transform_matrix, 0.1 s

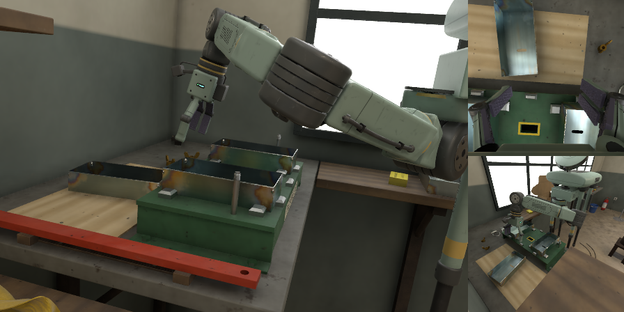R 726 -19 136, 27 0 -96, 8 -100 3, 113. Base. Camera 405 762 289, 25 -94 -23, -96 -28 9
matrix: 0.960 0.079 0.270 0.726 0.083 -0.997 -0.004 -0.019 0.269 0.026 -0.963 0.136; gripper: 0.113
base: 0.000 0.000 0.000

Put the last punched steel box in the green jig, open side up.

matrix: 0.980 0.116 0.159 0.779 0.117 -0.993 0.001 0.020 0.158 0.018 -0.987 0.130
